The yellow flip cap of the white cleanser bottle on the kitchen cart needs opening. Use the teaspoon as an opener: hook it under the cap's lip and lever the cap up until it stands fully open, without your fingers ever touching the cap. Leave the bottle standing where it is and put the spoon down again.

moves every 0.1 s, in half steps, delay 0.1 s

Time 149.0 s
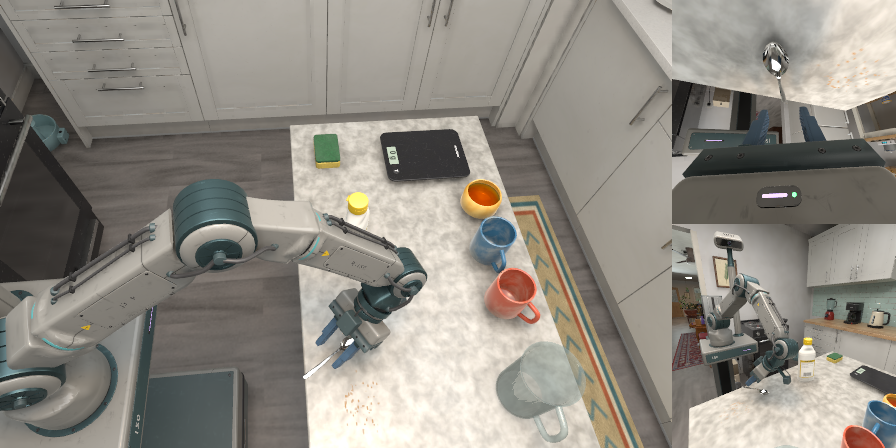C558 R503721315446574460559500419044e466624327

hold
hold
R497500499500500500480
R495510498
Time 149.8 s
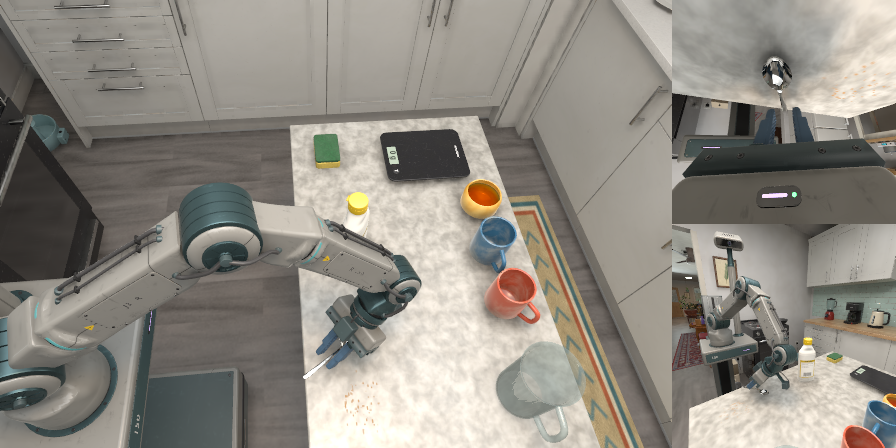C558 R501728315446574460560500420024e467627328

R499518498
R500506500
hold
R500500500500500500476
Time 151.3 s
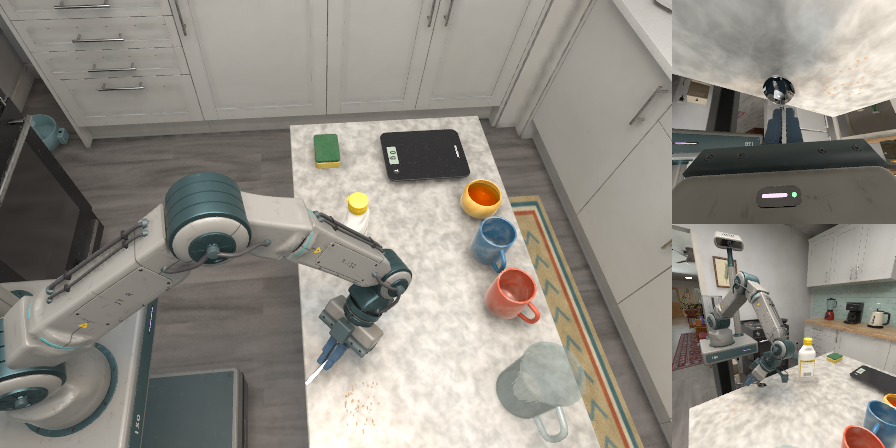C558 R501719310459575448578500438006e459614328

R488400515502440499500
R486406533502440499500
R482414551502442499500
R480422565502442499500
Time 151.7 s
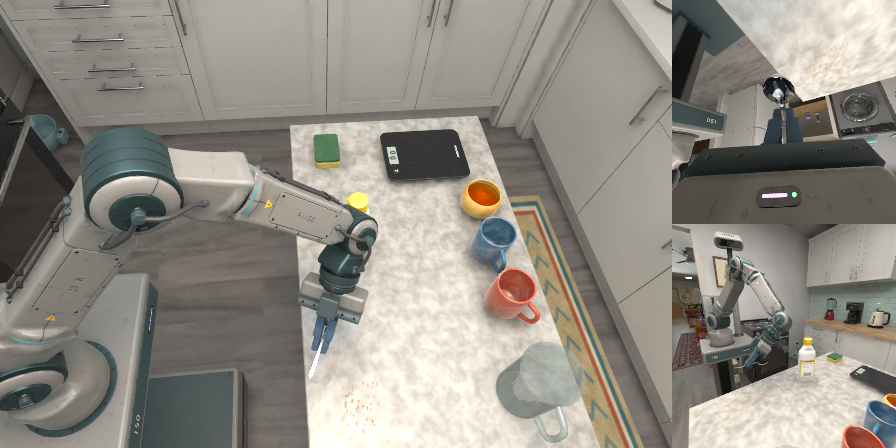C558 R498697315486576437598500479006e440596328

R479434579502440499500
R479442588503440501500
R480450594501440502500
R482458598503440501500
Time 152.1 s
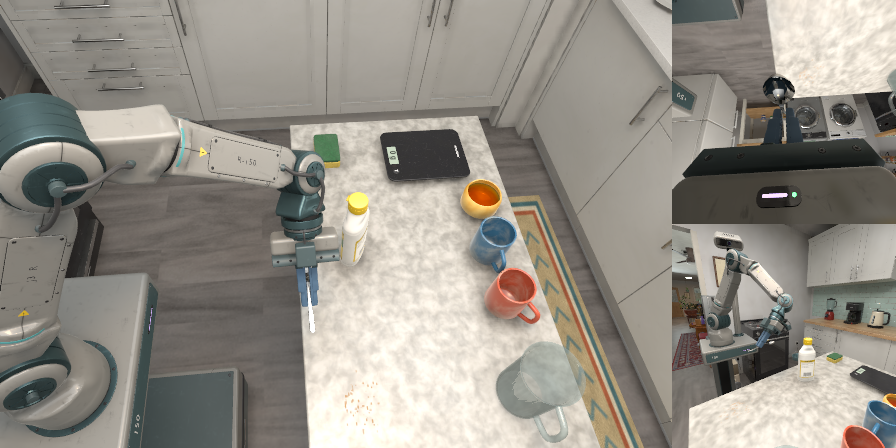C558 R494683333516578439597500524006e424587327

R482468602504440503500
R484472606504440503500
R488478606503440501500
R494486608503438501500
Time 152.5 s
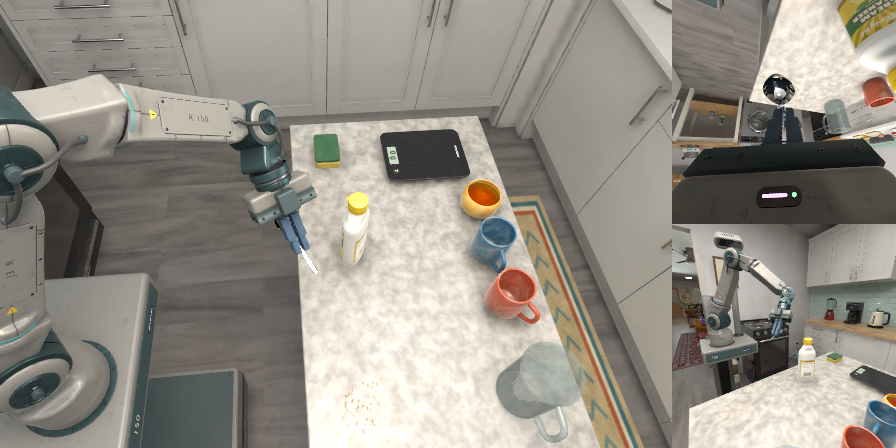C558 R490676356540579453576500565006e416584326

R500498606502438504500
R507508603502440504500
R516516586502448504500
R523520565503456501500
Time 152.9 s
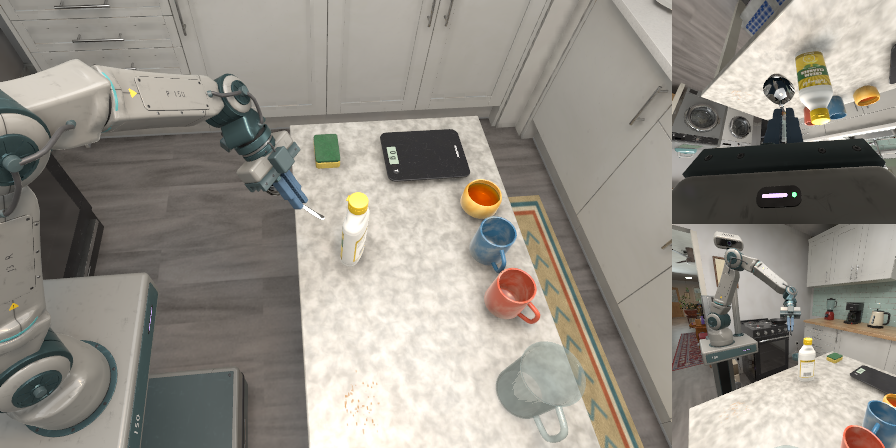C558 R490676379555580476540501592006e416585329

R524522541503470501500
R518518522501480502500
R511510508
hold
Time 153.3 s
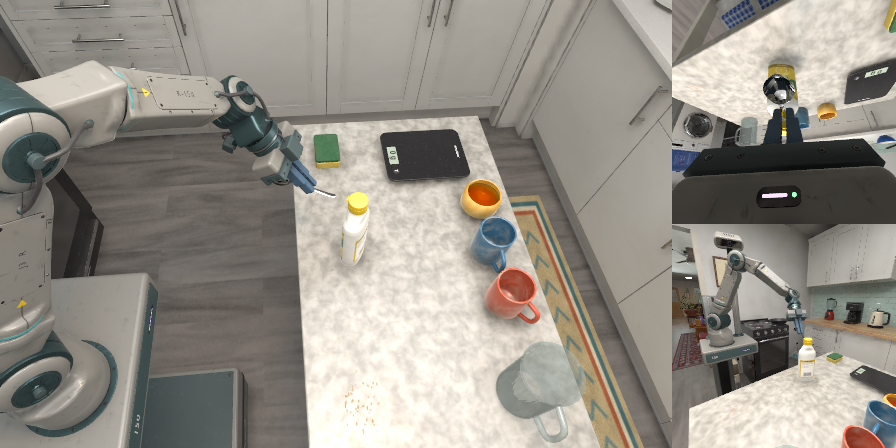C558 R494680387558581488520500598006e419587331

hold
hold
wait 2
R505498497
R511498494
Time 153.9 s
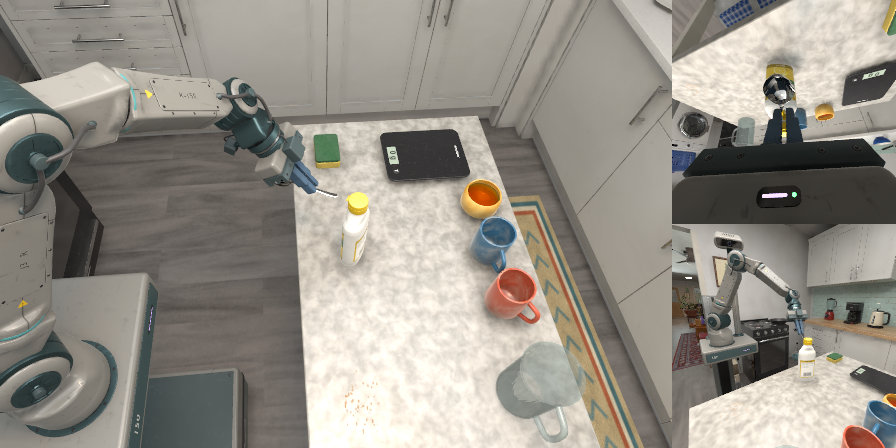C558 R495680387558581488520500598006e419587331

R515498490
R517498489
R516496492
R514498493
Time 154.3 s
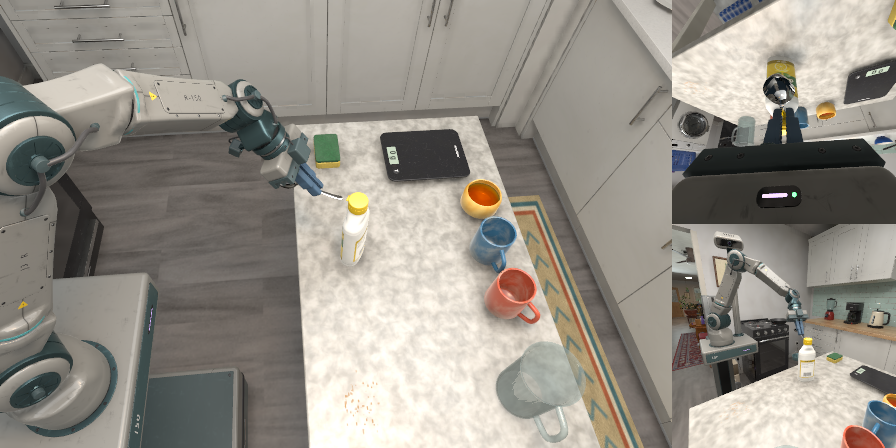C558 R498680385558581488520500598006e420587330

R511498494
R507498496502500499500
R504498498
hold
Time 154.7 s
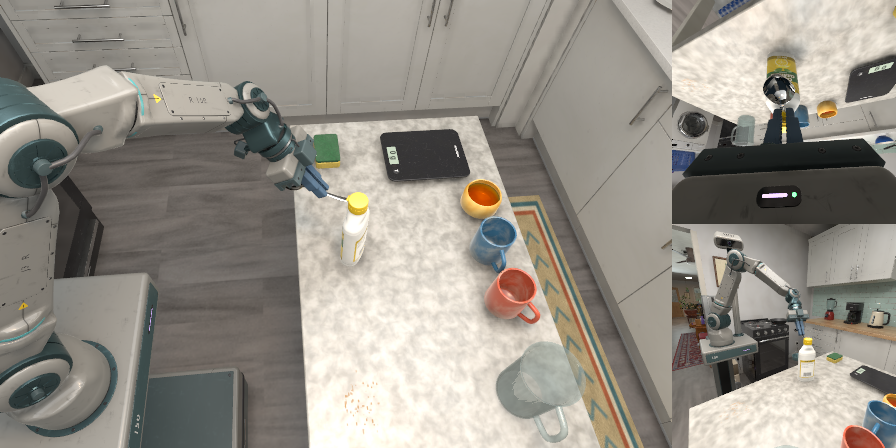C558 R500679384558581489520499598006e421587330

hold
R500498500498500492500
R502496499495500482500
R500496500492500472500
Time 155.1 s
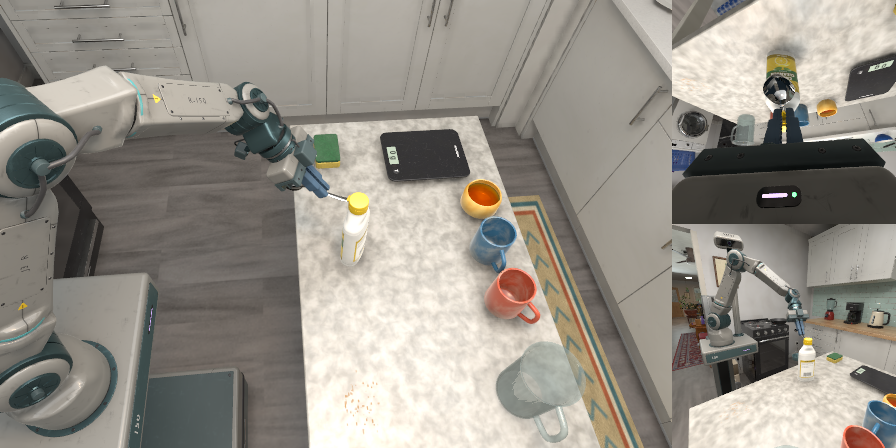C558 R500679384561578488520500598006e419587331

R502494499491502466500e487504523
R500492500493500461500
R500492500492500459500
R498492501491500462500
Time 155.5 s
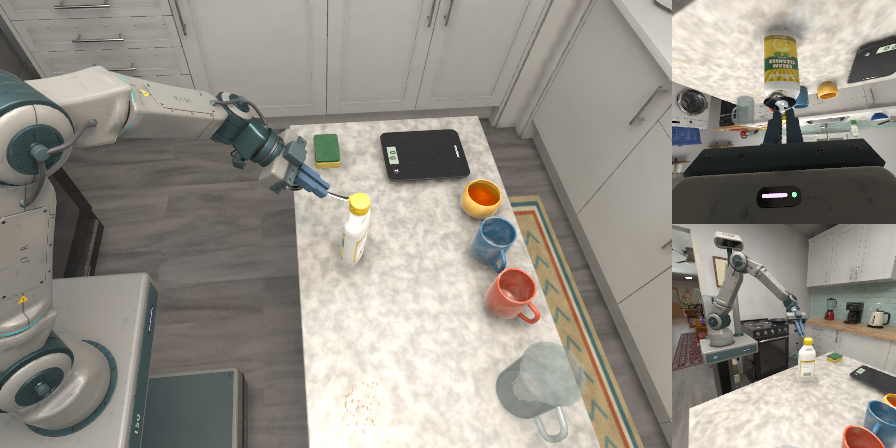C558 R501679383578560484520500598006e417588337

R500490500494500467500
R499490498496500480500
R500486500499500489500
R500482500
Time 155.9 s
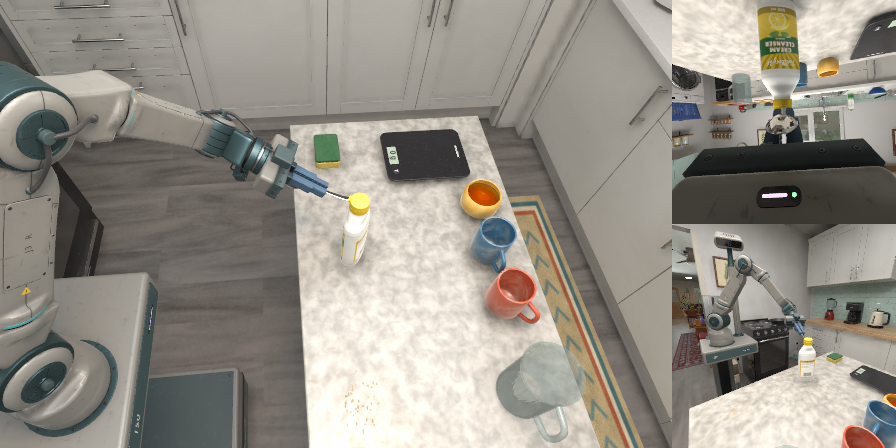C558 R501677384588544482520500598005e416590340

R499488498
hold
R502500499
R500500500
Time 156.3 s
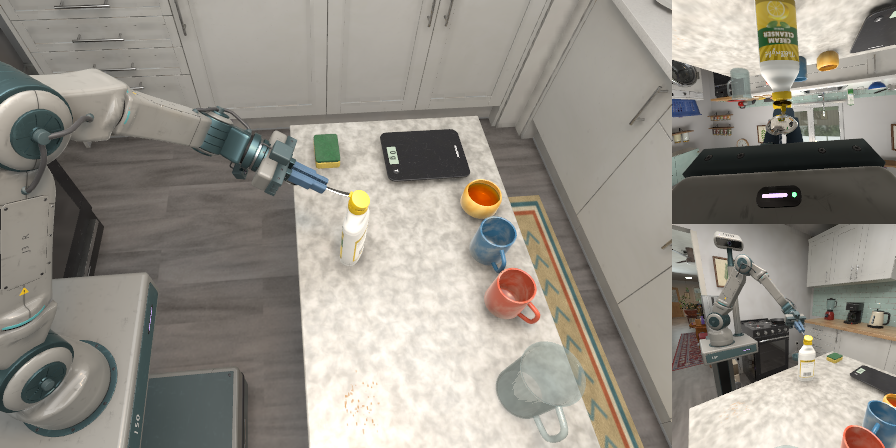C558 R501675384589542482520500598005e415589340

hold
hold
R502502499
R504504498498498501500
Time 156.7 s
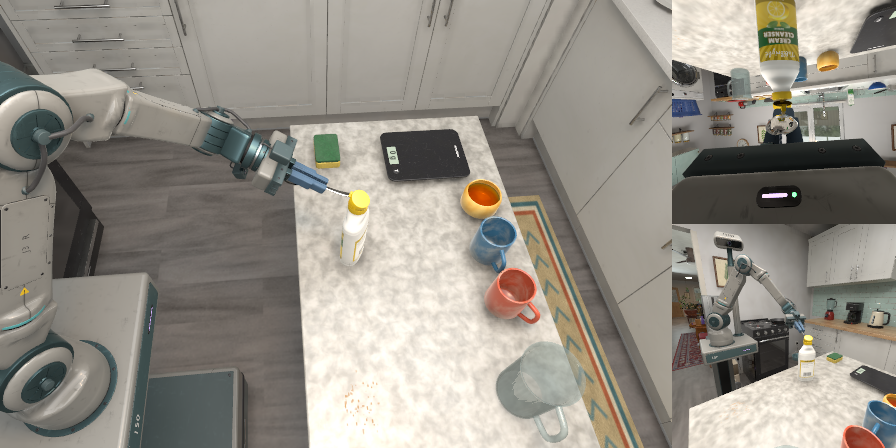C558 R501675384589542482520500598005e415589340

R509502495499498503500
R514496493502500504500
R516484492502500508500
R517476493501500511500
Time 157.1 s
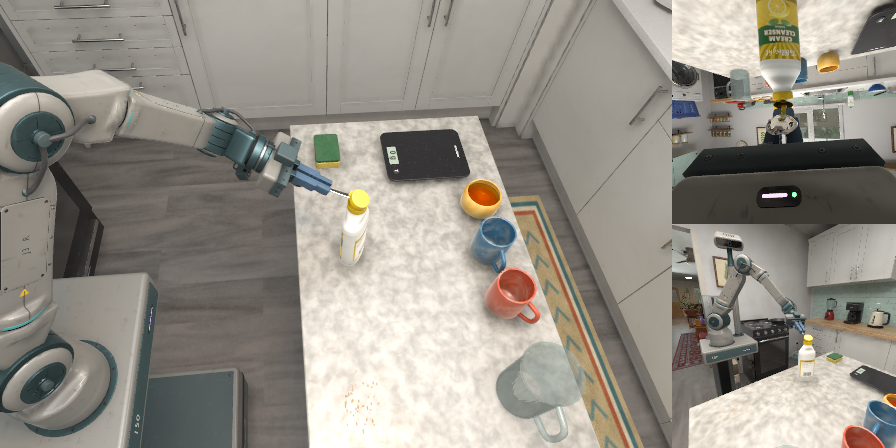C558 R503674383587545482520501598005e416588338

R520476491503500510500
R524480490504500512500
R526484489502500512500
R527488488502500512500
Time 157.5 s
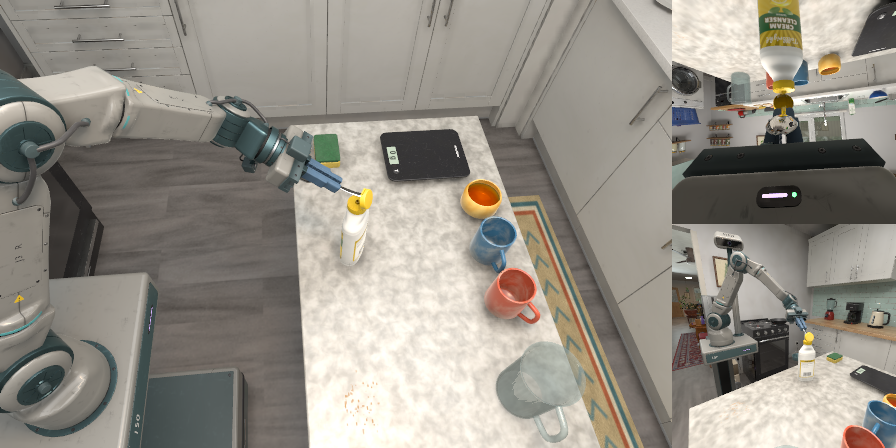C558 R508669380583553483520500598005e417587333

R529496487502500512500
R529502487502500512500
R525508491504500512500
R519510492503500510500
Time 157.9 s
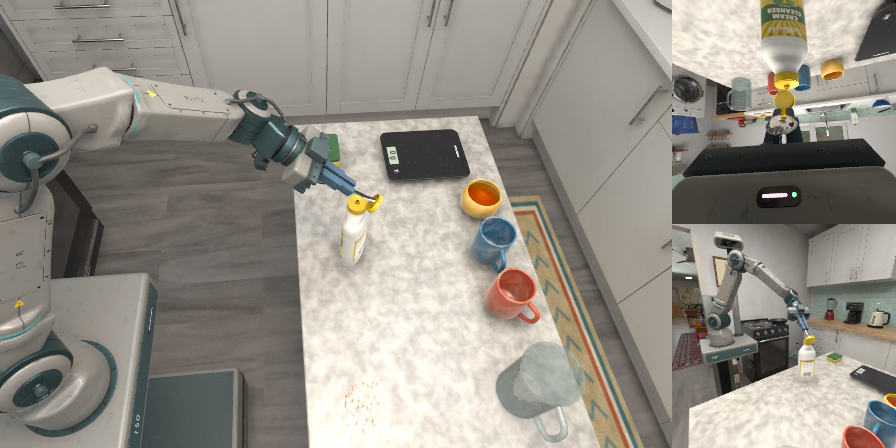C558 R514670378578561484520500598005e420587331

R514508493502500508500
R509506495
R504504498501500502500
hold
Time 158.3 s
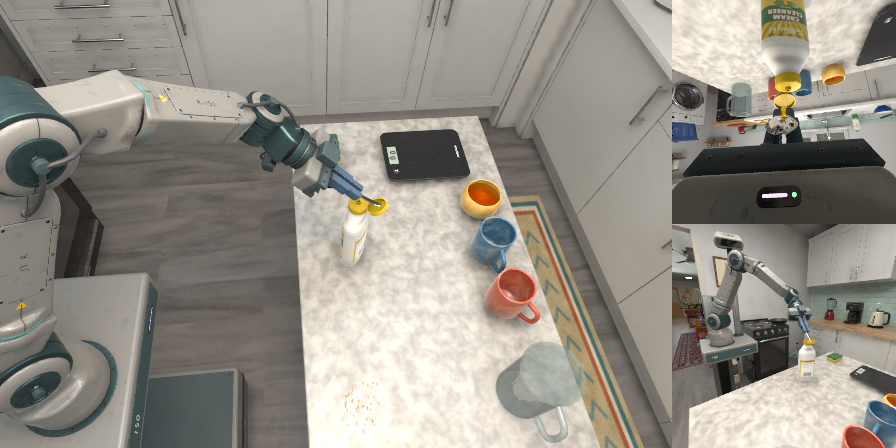C558 R516671377575564485520500598005e421587331

hold
hold
R496496500
R489490497
R484484483499498503500
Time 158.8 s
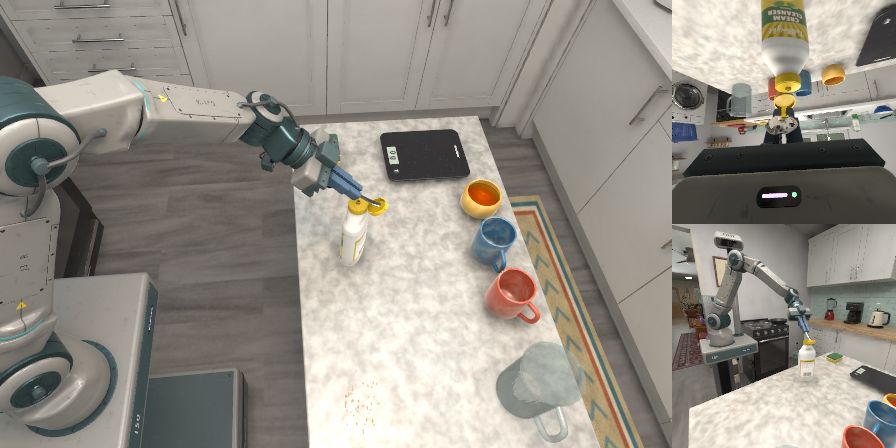C558 R515670377575564485520500598005e421587330

R483486468499494503500
R488500447501488502500
R497518429502484504500
R511544422500478504500
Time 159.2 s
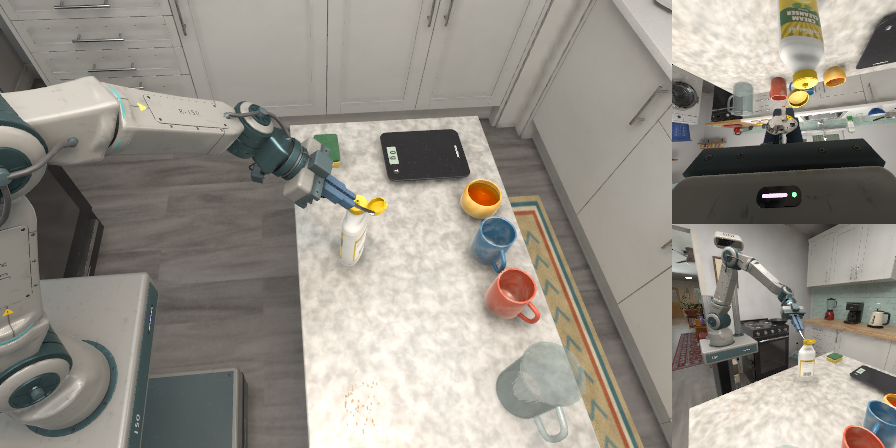C558 R513670366575565491511500599005e416582322

R521566425501474506500
R525576439501474506500
R522578452500476504500e543514491
R518584461498476505500e564522480
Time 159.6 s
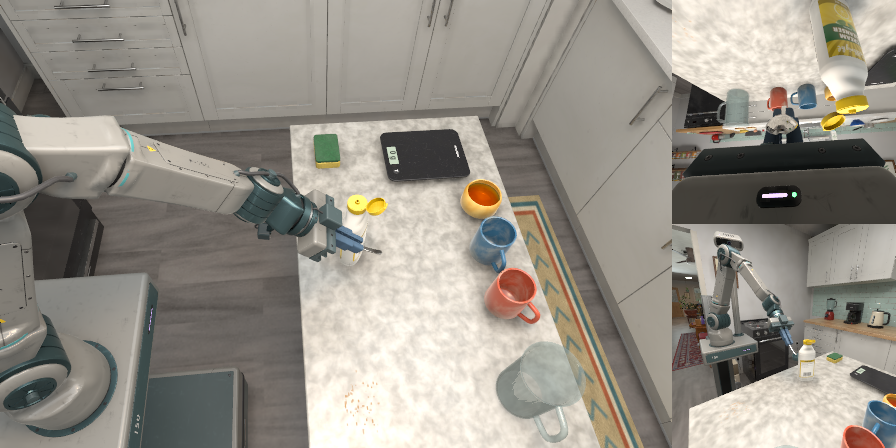C558 R518686353573568505492500600005e421583319

R516588471498476505500e580528467
R517590477500476504500
R513600482500478504500e605550438
R510606488500480504500e613568422
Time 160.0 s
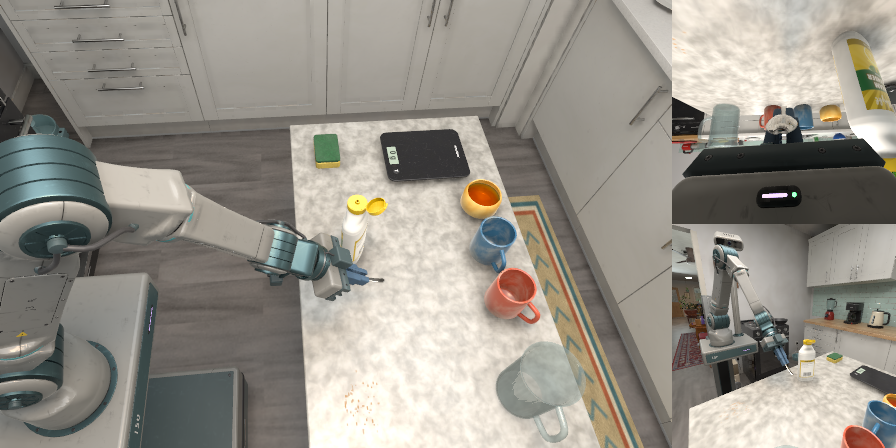C558 R521707347568571516476501597005e441592309

R507596492500486504500e600572424
R502580495499490503500e580568437
R496560497499494503500e555556455
R495546498e538544469
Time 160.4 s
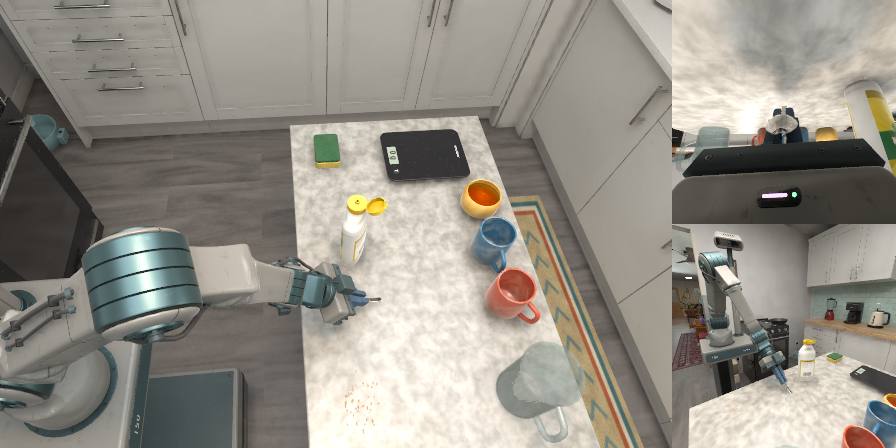C558 R522725345564573521468500595005e459606296

R494532497499500503500e525528482
R492526498e516518496
R495522498498500505500
R497516499
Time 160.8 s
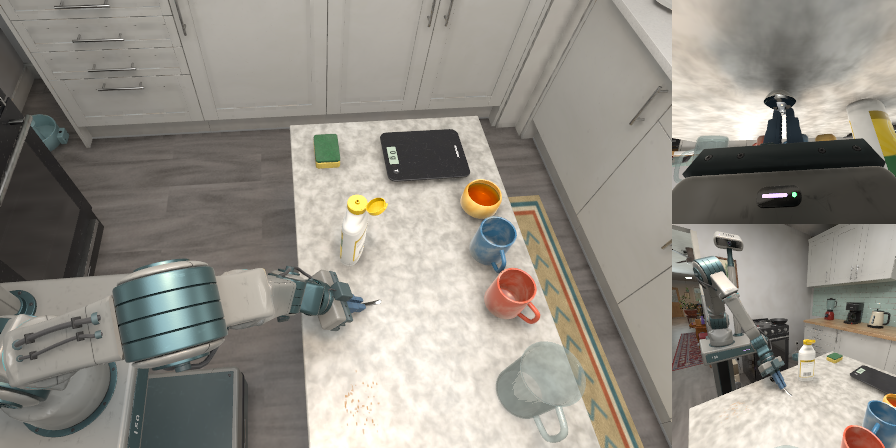C558 R521730345564574521468500595006e463611293

R497508499
R499506498499500503524
hold
R500504500
hold
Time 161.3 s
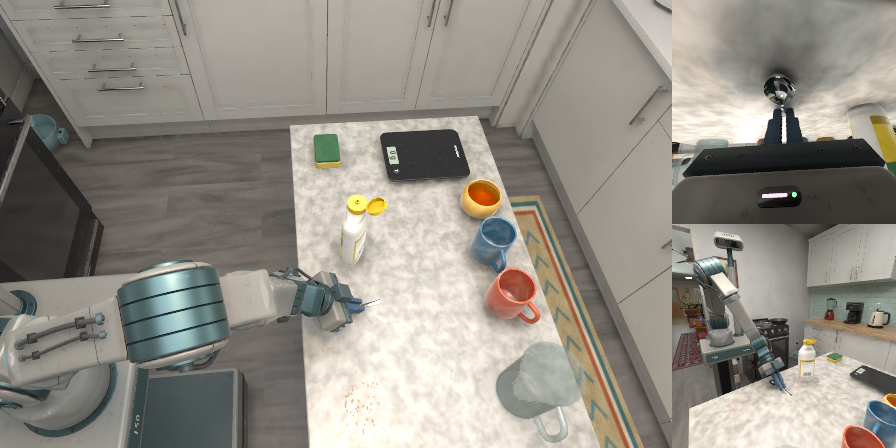C558 R521731345563574521468500595006e463611293

hold
R500504500498500501500
hold
R499502503
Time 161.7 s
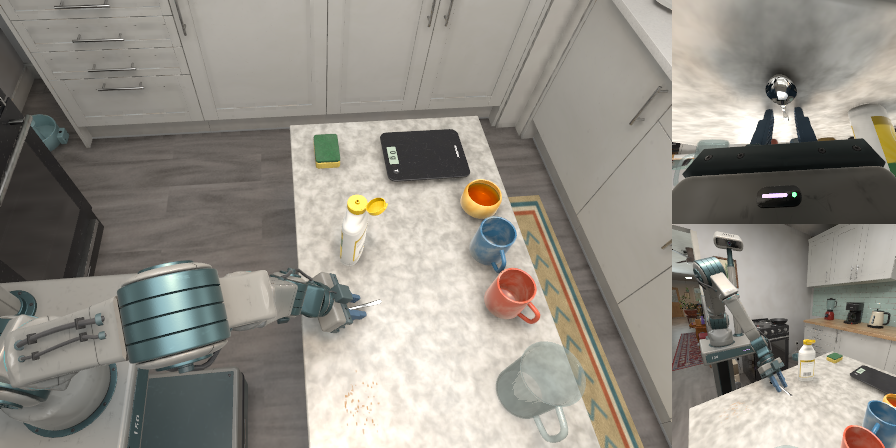C558 R521731345563574521469500595029e463611293

hold
hold
R499494503
R499484503500500500540
R494466497
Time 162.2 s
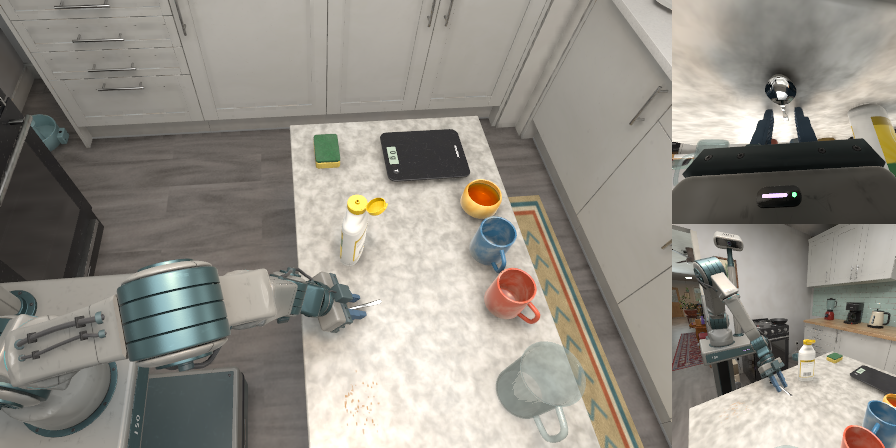C558 R521730345563575521468500595030e462609293

R484450486
R473430476
R466420466
R462424463e420436472
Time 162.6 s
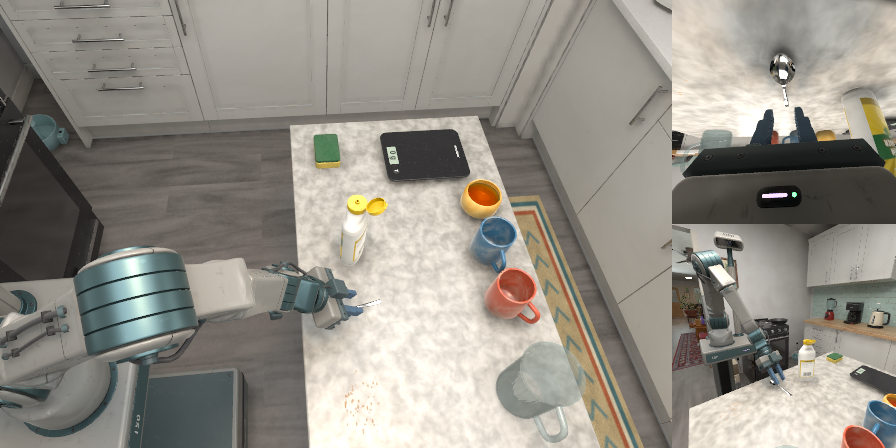C558 R516717342563574521468500595044e449597291

R465436464e424448477
R474454473e439462487
R484470483e460474496
R494486492e479488500
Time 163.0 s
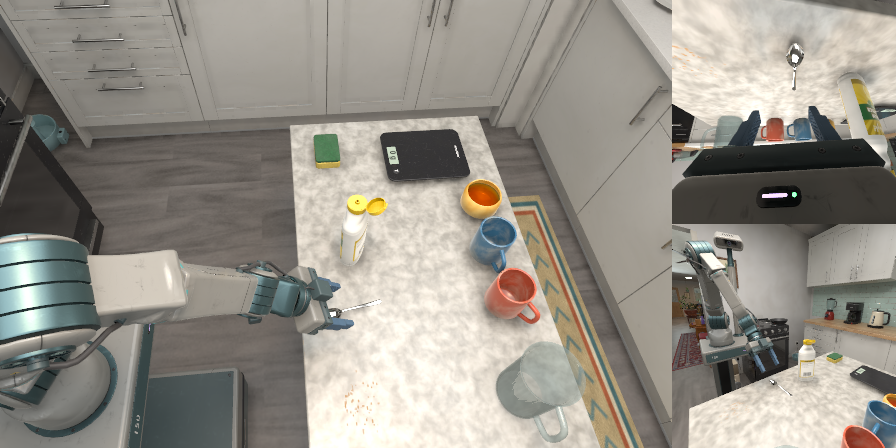C558 R509705335563574521468500595069e436588287

Re494496501
hold
hold
hold
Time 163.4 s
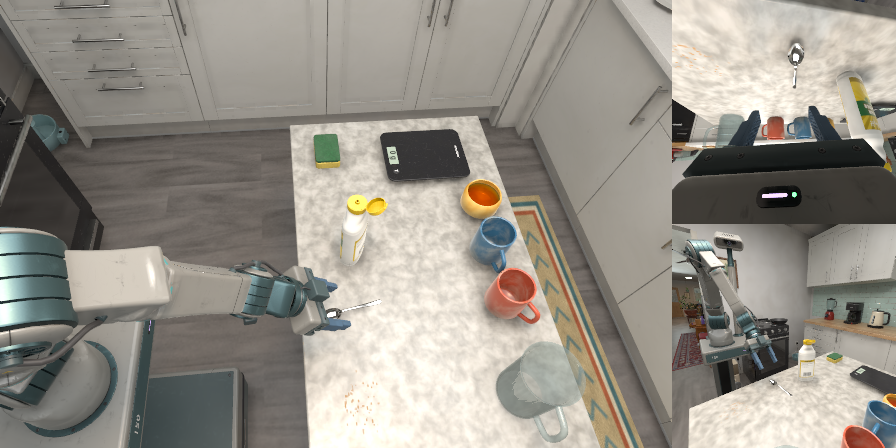C558 R509704334563575521468500595069e435588288

hold
hold
hold
hold
